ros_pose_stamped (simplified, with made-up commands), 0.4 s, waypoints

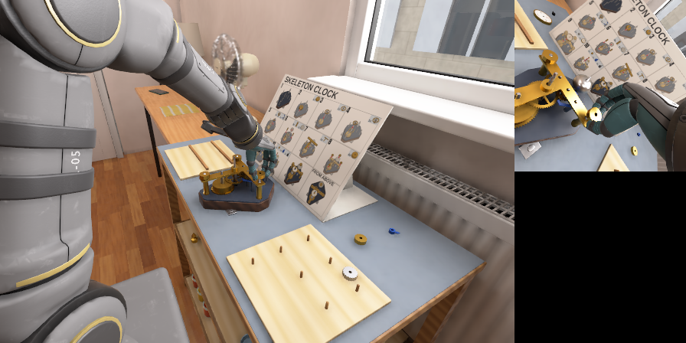R 431 290 102, 0 0 -100, 96 27 0, 19, tips 13 22 104, 21 55 105, 6 53 105. Base. Camera 158 -196 428, 41 76 -50, 88 -47 1
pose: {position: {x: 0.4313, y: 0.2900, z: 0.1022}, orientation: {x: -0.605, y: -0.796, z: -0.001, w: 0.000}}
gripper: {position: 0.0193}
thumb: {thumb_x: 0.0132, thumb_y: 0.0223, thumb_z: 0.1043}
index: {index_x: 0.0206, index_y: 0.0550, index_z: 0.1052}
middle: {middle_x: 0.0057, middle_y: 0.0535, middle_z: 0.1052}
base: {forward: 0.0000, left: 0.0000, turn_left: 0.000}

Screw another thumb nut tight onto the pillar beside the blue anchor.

pose: {position: {x: 0.4310, y: 0.2897, z: 0.1073}, orientation: {x: -0.605, y: -0.796, z: 0.000, w: 0.000}}
gripper: {position: 0.0058}
thumb: {thumb_x: 0.0134, thumb_y: 0.0272, thumb_z: 0.1034}
index: {index_x: 0.0201, index_y: 0.0519, index_z: 0.1045}
middle: {middle_x: 0.0057, middle_y: 0.0520, middle_z: 0.1047}
base: {forward: 0.0001, left: -0.0007, turn_left: 0.000}
